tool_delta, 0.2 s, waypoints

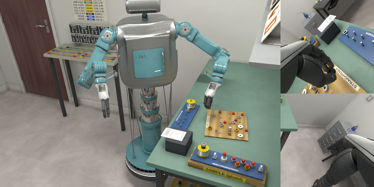R -231 757 1185, 0 100 0, 12 0 -99, 96, tips 15 -12 123, 21 106 124, 4 106 125. L 333 848 1299, 0 100 -1, 54 0 84, 14, tips 15 -32 124, 24 -60 125, 6 -61 125. Base. Camera 1778, -4 49 87, 100 7 0

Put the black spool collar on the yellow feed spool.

R500500500 L599556483500500554487t500494499i500502500m500504498 B500500500
